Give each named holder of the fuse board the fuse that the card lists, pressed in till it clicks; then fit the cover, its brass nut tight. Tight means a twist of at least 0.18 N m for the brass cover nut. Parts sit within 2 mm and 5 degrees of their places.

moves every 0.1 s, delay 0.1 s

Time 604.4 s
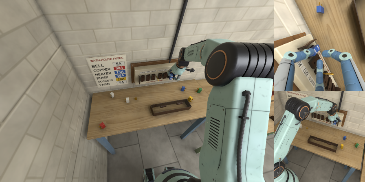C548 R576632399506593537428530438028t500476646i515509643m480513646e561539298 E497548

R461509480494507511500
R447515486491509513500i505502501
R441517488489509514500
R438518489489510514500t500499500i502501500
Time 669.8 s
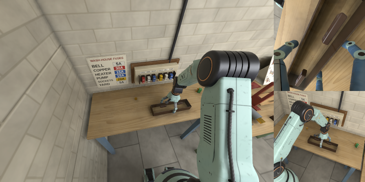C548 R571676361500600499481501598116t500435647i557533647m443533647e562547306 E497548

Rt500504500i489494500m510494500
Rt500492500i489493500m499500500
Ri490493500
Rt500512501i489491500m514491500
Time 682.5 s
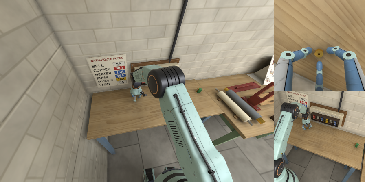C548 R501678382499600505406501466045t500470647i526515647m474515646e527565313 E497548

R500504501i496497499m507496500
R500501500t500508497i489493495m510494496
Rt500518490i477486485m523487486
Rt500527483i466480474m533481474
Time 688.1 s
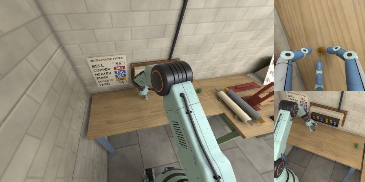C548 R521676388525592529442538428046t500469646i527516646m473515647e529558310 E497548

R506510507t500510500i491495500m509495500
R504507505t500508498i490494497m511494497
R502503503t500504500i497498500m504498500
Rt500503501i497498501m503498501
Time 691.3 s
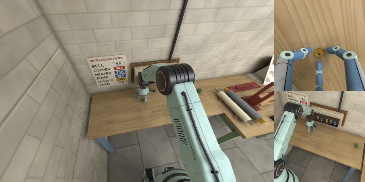C548 R516679381501600500436500423045t500469646i526515647m474515647e534563315 E497548

Rt500504500i495497500m505497500
R500501500t500502500i496497500m504497500
Rt500507498i490494496m509494496
Rt500516493i480488489m519489489
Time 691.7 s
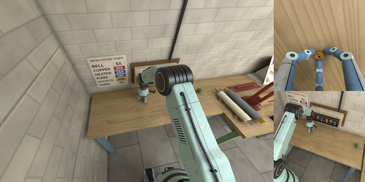C548 R516681381501600500436500423030t500478646i521512647m480512647e534564315 E497548

Rt500499500i500500501m500500501
Rt500496501i503502502
R500500500t500495502
Ri502501501m498502501
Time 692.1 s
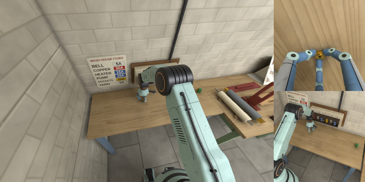C548 R516681381501600500436500423024t500480646i517510646m482510646e534564315 E497548

Rt500502500i497498499m504498499
R500502500t500513494i484491492m516491492
Rt500524487i471483480m529484480
Rt500527484i467481474m533482474
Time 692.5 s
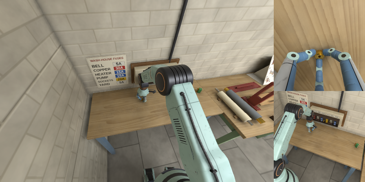C548 R516682381501600500436500423020t500482645i516509646m485508646e534564315 E497548

hold
Rt500526485i466480472m532484475
Rt500525484m532487476
Ri467480473
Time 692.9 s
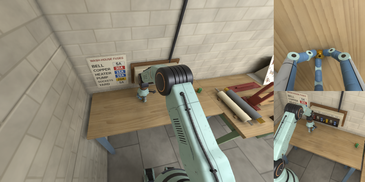C548 R516682381501600500436500423017t500484645i515510645m486503644e534564315 E497548

Rt500524485i468479474m532492478
Rt500522486i469477474m532494478
Rt500522487i469475473m534494477
hold
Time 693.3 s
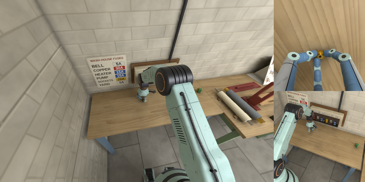C548 R516682381501600500436500423016t500485644i514512645m486501644e534565315 E497548

Rt500523486i469474471m535494476
R500500500
R500498500m535495476
R500494500
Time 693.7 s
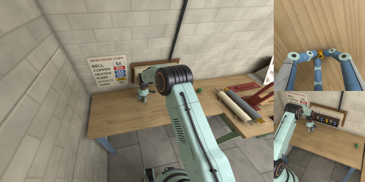C548 R516682381501600500436500423017t500485644i515511646m486503644e534564315 E497548

R500488500
R500486500i462478469m531492478
R500488500t500520488i457484468m526488481
R500493500499500500500i455495473m516475481
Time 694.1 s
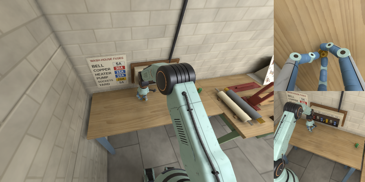C548 R516677381501600500436500423013t500497637i520487640m504517638e534562314 E497548

R500497501t500501502i481506494m502482495
Rt500481512i511519512m473503515
R500500500t500480512
Rt500481511m475503513
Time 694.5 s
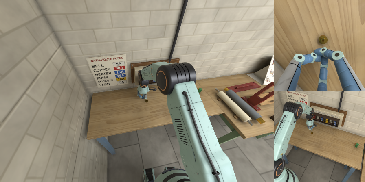C548 R516676381501600499436500423002t500498639i512493642m506508637e534561314 E497548

Ri501510502m486500505
hold
Rt500499500
Ri500501500
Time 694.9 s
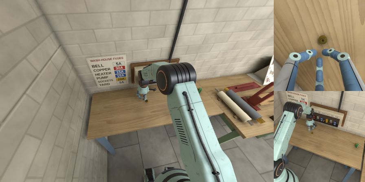C548 R516676381501600499436500423018t500483647i515508646m485509646e534561314 E497548

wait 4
Rt500498500i501500500m499501500
R503500499t500489500i509505500m491505500
R506500497
R510500496
R513500495
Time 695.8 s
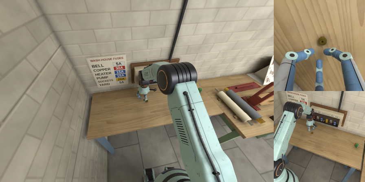C548 R517676380501600499436500423033t500475647i520512646m479512646e535561313 E497548

R514501494
R514501494
R510500495
R506500496
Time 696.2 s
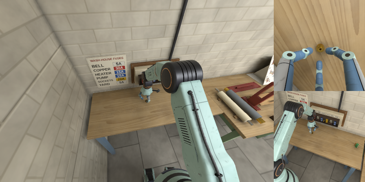C548 R523676378500600499436500423039t500472647i524514646m476514646e538558312 E497548

R503500498
hold
hold
R500503500
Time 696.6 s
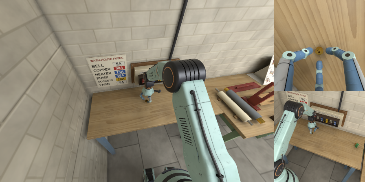C548 R524676377500600499436500423039t500472647i524514646m476514646e539557312 E497548

R500505500
R500508500
R500509500
R500508501
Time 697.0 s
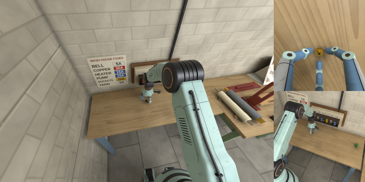C548 R524678376501600499436499423039t500472647i524514646m476514646e538558313 E497548

R500507501
R501505500
R500503500
R500502500
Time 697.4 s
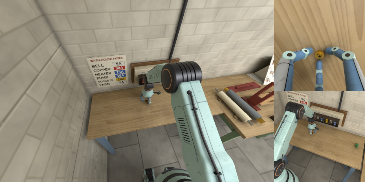C548 R525681377500600499436499423039t500472647i524514646m476514646e538560314 E497548

hold
hold
Rt500505500i496498500m503498500
hold
Rm503498500
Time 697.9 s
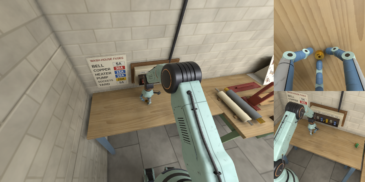C548 R525681377501600499436500423036t500474647i522513646m477513646e538560314 E497548

Rt500503499i496497499m504498499
Rt500506498i492495497m508496497
Rt500500501i500500501m501500500
Rt500503501i498499501m502499501
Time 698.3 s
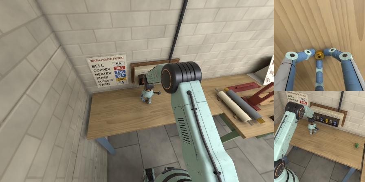C548 R525681377501600499436500423024t500480645i516509645m483510645e538560314 E497548

Rt500499500i501500500m499501501
Rt500504498i494496497m505497498
Rt500508497i490494496m509495496
hold
hold
